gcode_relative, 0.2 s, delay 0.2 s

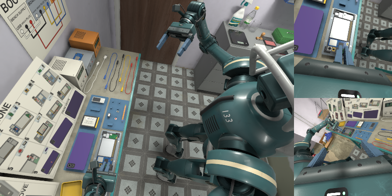R 396 -154 338, 17 86 -48, 82 -39 -41, 110. L 443 327 39, 18 -59 -78, -96 -29 0, 7. Base. Camera 339 368 750, 10 -52 -85, -91 -39 14

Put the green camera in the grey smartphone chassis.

T2 G91 G1 X0.2 Y-0.7 Z-3.2 A-0.6 B0.4 C0.0 S5.8
